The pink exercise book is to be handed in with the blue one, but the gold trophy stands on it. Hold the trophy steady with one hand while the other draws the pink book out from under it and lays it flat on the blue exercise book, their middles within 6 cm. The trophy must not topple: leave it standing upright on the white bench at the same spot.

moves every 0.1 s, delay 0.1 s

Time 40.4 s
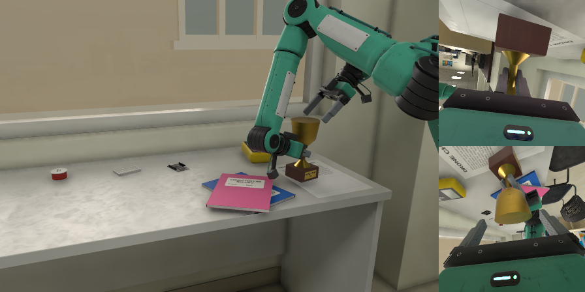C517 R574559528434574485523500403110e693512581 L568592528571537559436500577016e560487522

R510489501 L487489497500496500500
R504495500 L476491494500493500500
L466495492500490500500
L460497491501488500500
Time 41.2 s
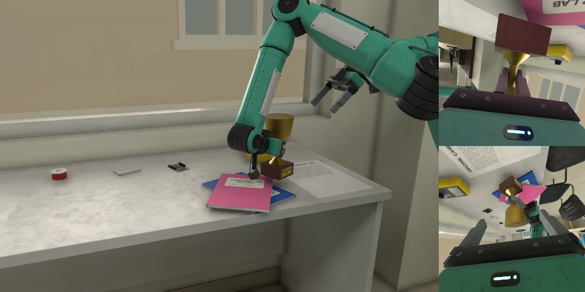C517 R577555529434574484523500403110e695511581 L544588523556537574421500561016e548487512

L457498490500487501500
L457498490500487500500
L457498490500487500500
L456498490500487500500
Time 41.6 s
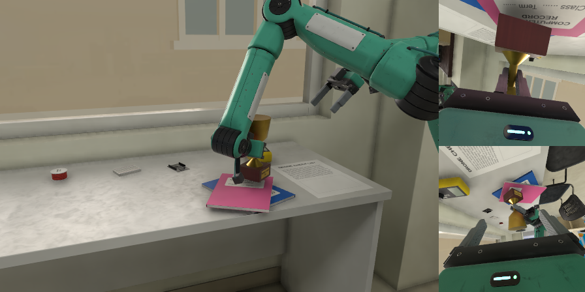C517 R577555529434574484523500403110e695511581 L522588519539537584409500542016e539489503

L457498490500487501500
L456498490500487501500
L456498489501487500500
L456498489501487500500
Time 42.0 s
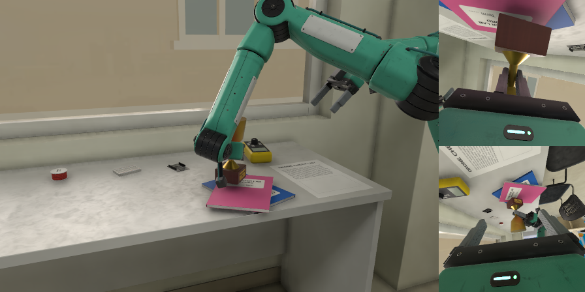C517 R577555529434574484523500403110e695511581 L505588515525538589404500527016e534491497

L456498489500487501500
L457498489500487501500
L457498489500487501500
L456498489500487500500
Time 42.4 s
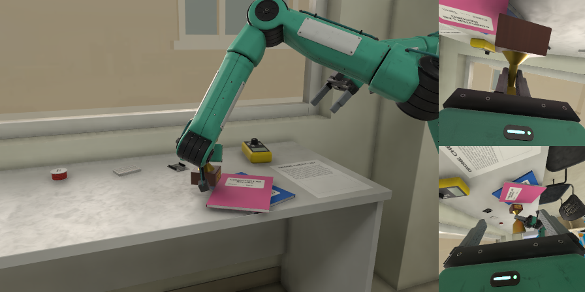C517 R577555529434574484523500403110e695511581 L486588511508537593400500508016e529493490

L456499489500487500500
L457501489500487501500
L457502489500487501500
L457502489500487501500
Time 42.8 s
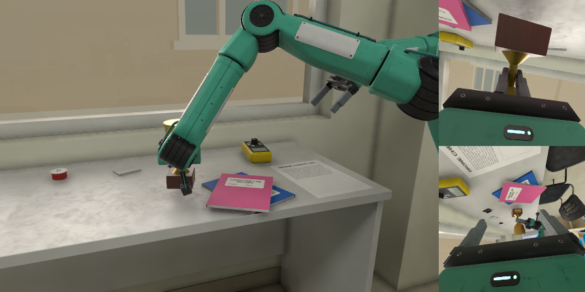C517 R577555529434574484523500403110e695511581 L464589506488537592401500487016e524498482

L456503488500487501500
L456503488500487500500
L457502488500487500500
L459501488500488501500
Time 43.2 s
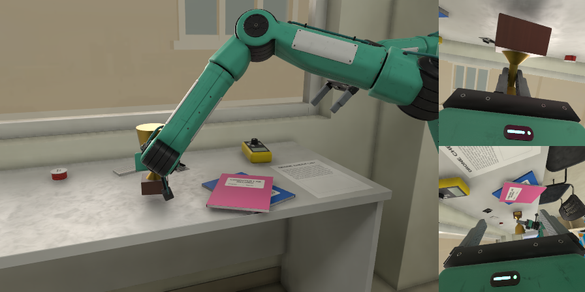C517 R577555529434574484523500403110e695511581 L445591501472537588405501469016e520504476

L465502490500489501500
L474504493500492501500
L485504496500495501500
L494503498
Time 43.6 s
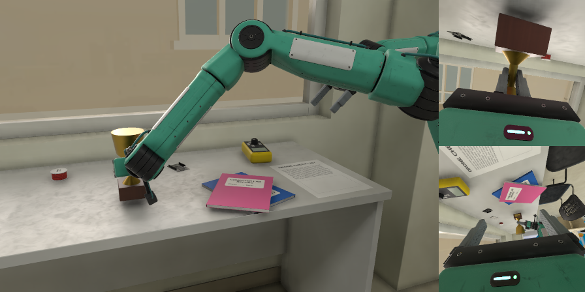C517 R577555529434574484523500403110e695511581 L432593497461537584409500458016e518509473

L500501499500499500500
hold
L502498500
hold
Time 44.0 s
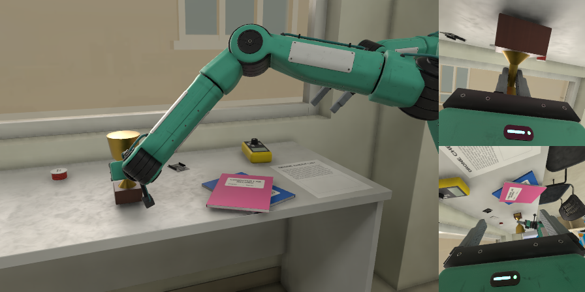C517 R577555529434574484523500403110e695511582 L430595497459537583410500455016e517510472

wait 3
L502497500
hold
hold
L502497499
hold
hold
L501499499
L501501499
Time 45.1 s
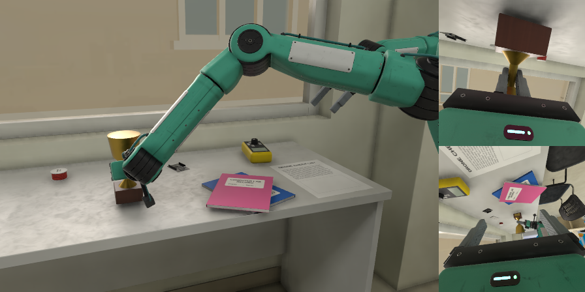C517 R577555529434574484523500403110e695511582 L430595497459537583410500456016e517510472

L502502499
L502501500
L502501500
L501501499
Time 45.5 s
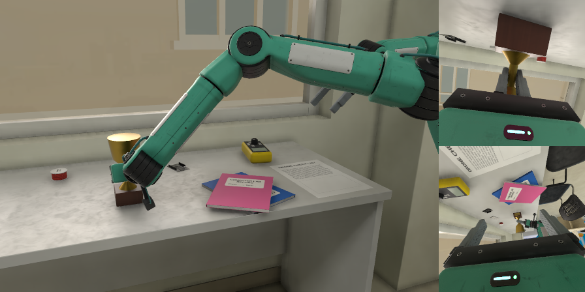C517 R577555529434574484523500403110e695511582 L430597497459537583410500456016e517511472

L502497499
hold
L501497500
hold
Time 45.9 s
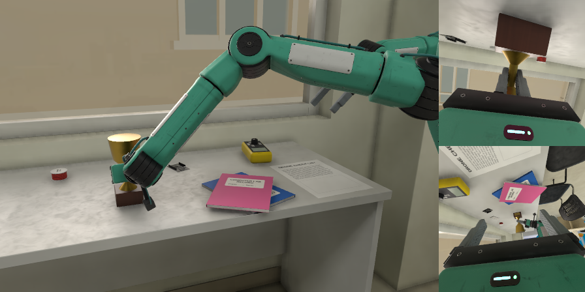C517 R577555529434574484523500403110e695511581 L430597497459537583410500456016e517511472

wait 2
L501497499500500501540
L501498499500500500540
L502498499500500500540
L502499499500500500519
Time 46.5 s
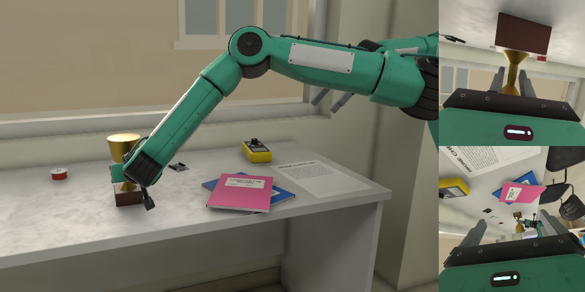C517 R577555529434574484523500403110e695511582 L430597497459537583410500456041e517511472

hold
L502498497
L505495493
L509492486
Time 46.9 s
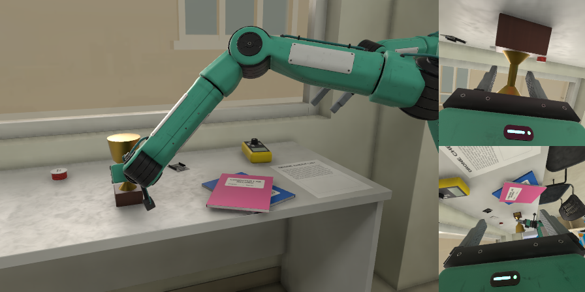C517 R577555529434574484523500403110e695511581 L431597496459537583410500456060e517511471

L512489479
L514485473
L516482471500500500505
L516477471
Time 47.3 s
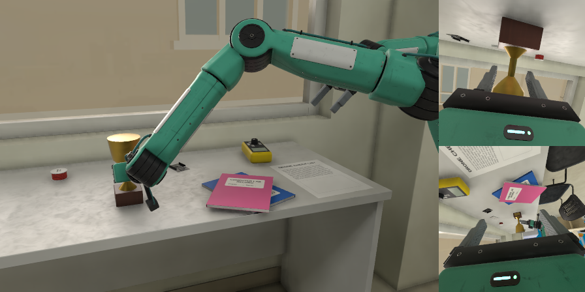C517 R577555529434574484523500403110e695511581 L434593488458537583411500455060e518506470

L516471470500500500522
L516465470
L516463472501500500524
L513468477
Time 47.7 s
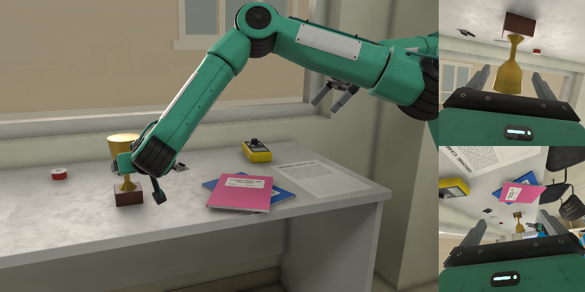C517 R577555529434574484523500403110e695511582 L441581475458538583411500455087e520497469

L509477484
L505487491
hold
hold
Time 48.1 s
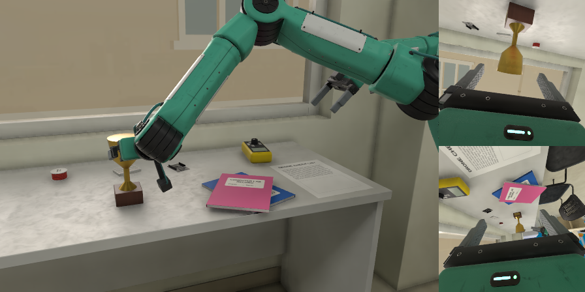C517 R577555529434574484523500403110e695511581 L445571468458537583411500455110e522492469

hold
hold
L502498499
hold
hold
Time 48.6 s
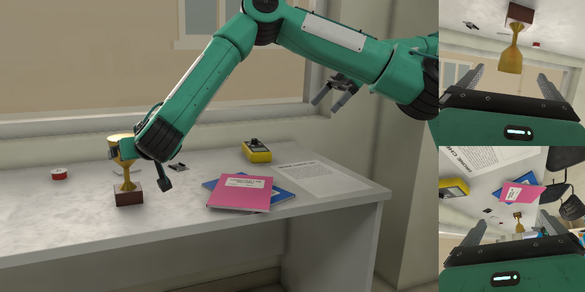C517 R577555529434574484523500403110e695511581 L445571468458537583411500455110e522492468

hold
hold
hold
hold
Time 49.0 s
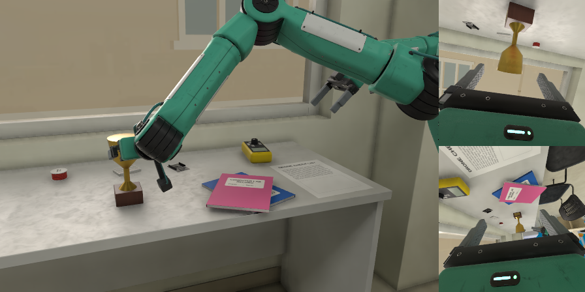C517 R577555529434574484523500403110e695511581 L445571468458537583411500455110e522492468

hold
hold
hold
hold
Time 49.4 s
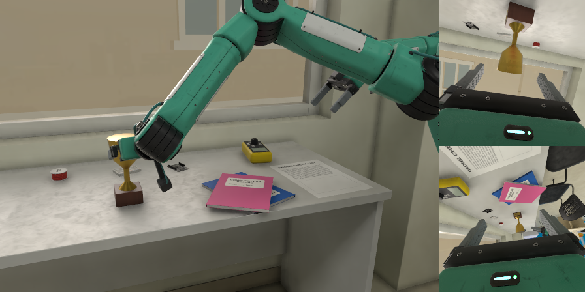C517 R577555529434574484523500403110e695511581 L445571468458537583411500455110e522492468

done
